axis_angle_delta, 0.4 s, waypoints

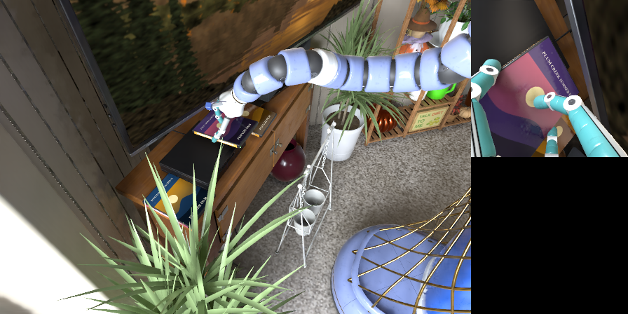R 792 133 108, 61 4 -79, 42 -86 28, 105, tips 0 -80 145, -14 -8 133, -71 48 144. Camera 249 773 811, 41 -54 -73, -84 -54 -7

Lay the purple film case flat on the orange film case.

position: -0.3 -11.5 -1.4; rotation: -0.21 -0.96 -0.17 5.0; gripper: 9.0; thumb: 0.1 2.6 0.5; index: 0.0 0.0 0.0; middle: 2.6 -3.6 0.7
